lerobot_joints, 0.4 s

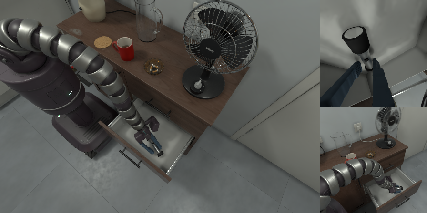R joints -29 35 7 17 14 -10 26, 691 148 38, 65 0 -76, 30 92 26, 42. Torso joints 58. Camera 852 -67 1109, -28 38 -88, 80 61 1
{"j1.pos": -29.1, "j2.pos": 35.0, "j3.pos": 7.0, "j4.pos": 16.6, "j5.pos": 14.0, "j6.pos": -10.3, "j7.pos": 25.7, "grip.pos": 36, "t1.pos": 57.5}

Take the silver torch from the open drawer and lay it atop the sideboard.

{"j1.pos": -29.3, "j2.pos": 35.5, "j3.pos": 7.0, "j4.pos": 16.2, "j5.pos": 14.2, "j6.pos": -10.1, "j7.pos": 25.7, "grip.pos": 36, "t1.pos": 57.6}
